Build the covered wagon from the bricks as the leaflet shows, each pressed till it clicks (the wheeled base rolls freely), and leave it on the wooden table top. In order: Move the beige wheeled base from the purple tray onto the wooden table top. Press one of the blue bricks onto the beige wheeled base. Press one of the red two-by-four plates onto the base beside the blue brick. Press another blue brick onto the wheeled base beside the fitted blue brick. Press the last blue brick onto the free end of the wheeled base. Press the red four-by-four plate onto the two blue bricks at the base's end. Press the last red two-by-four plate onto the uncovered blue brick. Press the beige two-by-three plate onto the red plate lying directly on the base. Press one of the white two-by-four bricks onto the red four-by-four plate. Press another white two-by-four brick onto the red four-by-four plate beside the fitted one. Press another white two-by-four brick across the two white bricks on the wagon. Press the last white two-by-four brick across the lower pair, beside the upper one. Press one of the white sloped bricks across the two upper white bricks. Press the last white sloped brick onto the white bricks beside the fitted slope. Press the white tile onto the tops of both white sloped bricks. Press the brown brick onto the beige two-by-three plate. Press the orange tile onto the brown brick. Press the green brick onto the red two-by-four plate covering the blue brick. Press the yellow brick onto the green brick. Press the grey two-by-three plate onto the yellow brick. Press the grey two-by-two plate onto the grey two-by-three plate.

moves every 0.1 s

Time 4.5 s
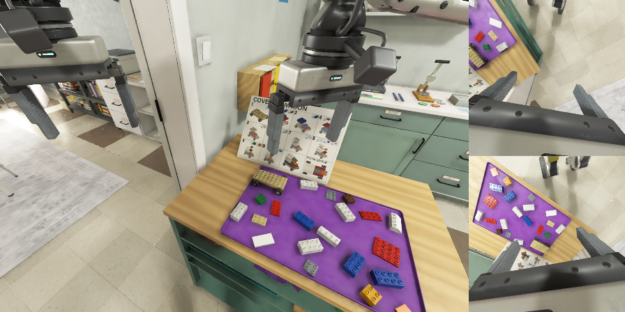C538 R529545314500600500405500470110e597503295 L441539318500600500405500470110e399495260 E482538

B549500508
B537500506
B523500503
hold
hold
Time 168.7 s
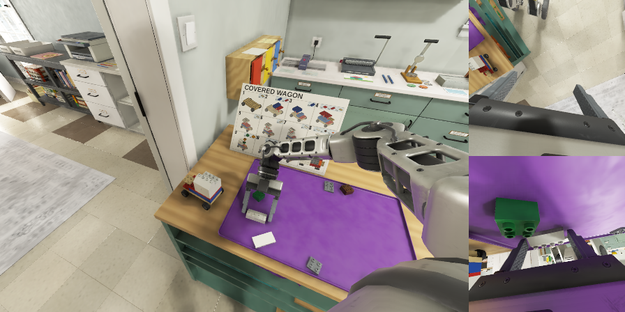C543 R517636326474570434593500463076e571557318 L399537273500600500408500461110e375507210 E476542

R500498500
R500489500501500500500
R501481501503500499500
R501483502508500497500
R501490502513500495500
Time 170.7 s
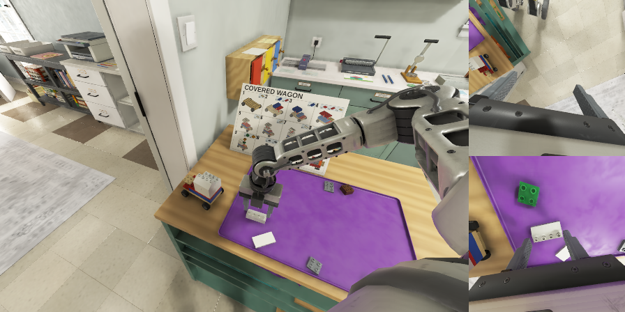C543 R517629326500600500593500463061e580540318 L399537273500600500408500461110e375507210 E476542

R500509500
R500510500
R500507500
R501505500
hold
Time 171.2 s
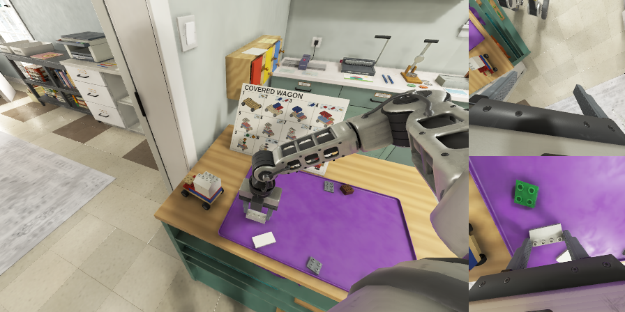C543 R517633326500600500593500463061e579542318 L399537273500600500408500461110e375507210 E476542

R500501500
R499500500500500500460
R500500500500500500460
R500500500500500500490
R500500500500500500490
R500498500500500500490
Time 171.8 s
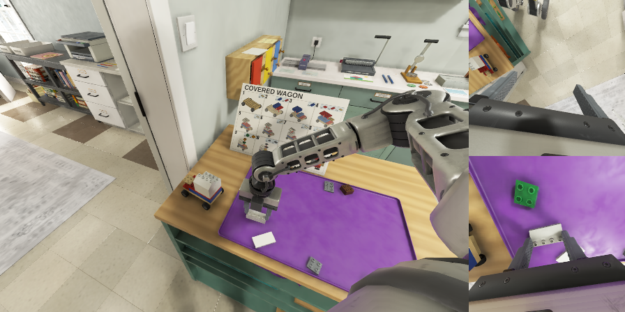C543 R517633326500600500593500463056e579542318 L399537273500600500408500461110e375507210 E476542

R500487500e503491500
R499473501e504484500
R495462503500501499500
R488456507500502500500
R479457513500504500500
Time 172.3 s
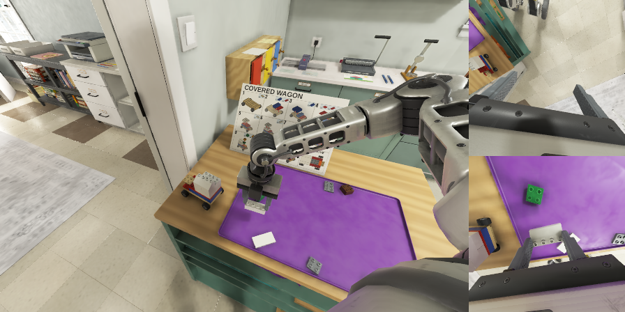C543 R515619328500600500592500462056e580535319 L399537273500600500408500461110e375507210 E476542

R471462518500506500500
R465468522500506500500
R462472524500506500500
R461473524500506500500
R461474525500506500500
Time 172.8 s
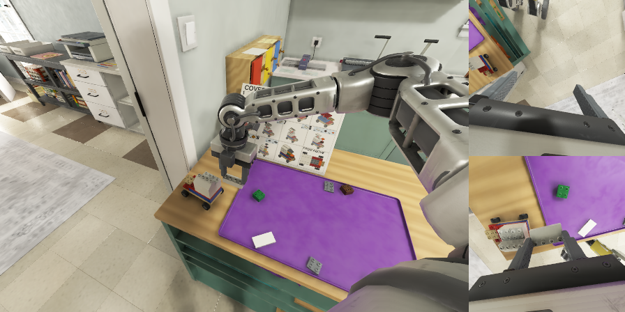C543 R497601340500600500588500452056e565529324 L399537273500600500408500461110e375507210 E476542

R460479525500506500500e458492506
R461487524500506500500e459495503
R470505519501504500500e465505502
R482522512501502500500e478511500
R493528506
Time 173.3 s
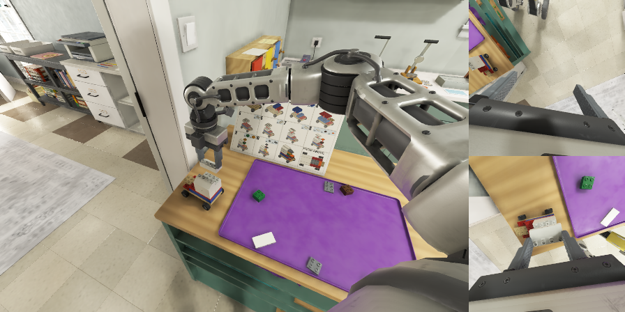C543 R480599351501600500583499445056e546529326 L399537273500600500408500461110e375507210 E476542

R499526502
R500517500
R500511500
R500505500
hold
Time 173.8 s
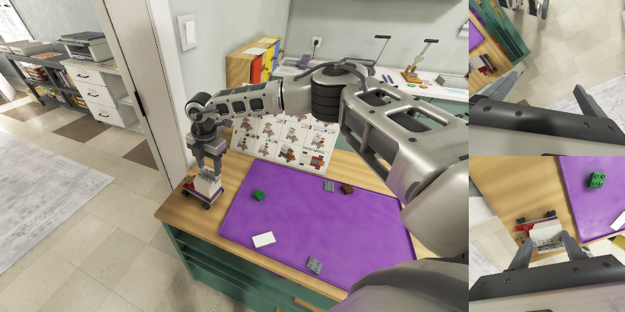C543 R480607351500600500583500445056e544533326 L399537273500600500408500461110e375506210 E476542

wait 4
R501499500
hold
hold
hold
R499502498500501501500
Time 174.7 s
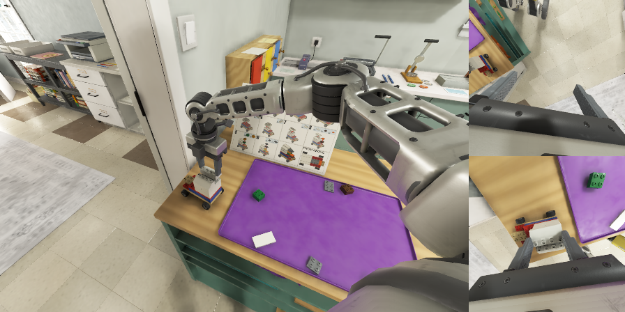C543 R480607351500600500583500445056e545533326 L399537273500600500408500461110e375506210 E476542

R498504496
R499504496
R499504497
R499504499
R500504500
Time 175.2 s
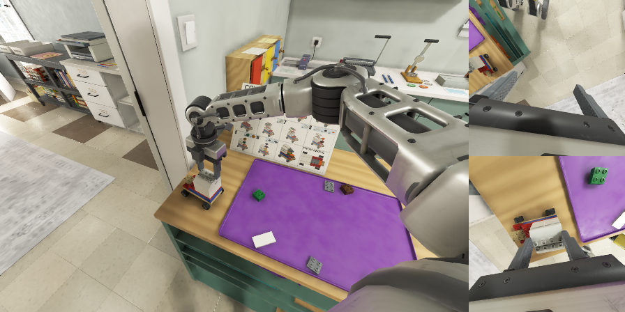C543 R479609350499600500583501444056e545534326 L399537273500600500408500461110e375506210 E476542

R501507499
R502510498
R502514497499500499500
R502517497
R502519497498500499500
